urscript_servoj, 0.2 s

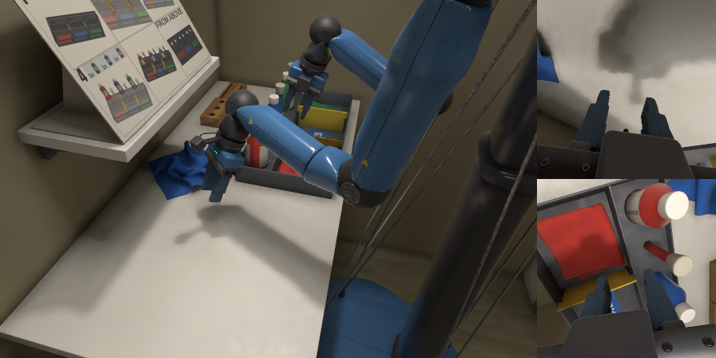R joints -15 -11 135 -2 -109 -79, 380 -143 196, 25 3 -97, 97 5 25, 40. L joints -21 3 98 -22 -94 -111, 485 147 91, 24 30 -92, -78 62 0, 40. Torso joints 767. Base. Camera 96 777 704, 28 -73 -62, -92 -38 3
servoj([-0.2638, -0.1924, 2.3479, -0.0369, -1.9012, -1.3735]) # right
rq_move(146) # right
servoj([-0.3685, 0.0595, 1.7112, -0.3763, -1.6449, -1.9298]) # left
rq_move(148) # left
set_torso([0.767])
set_base([0.000, 0.000, 0.0000])

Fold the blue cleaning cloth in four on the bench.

servoj([-0.3710, 0.1326, 1.5551, -0.4127, -1.5360, -1.9270]) # left
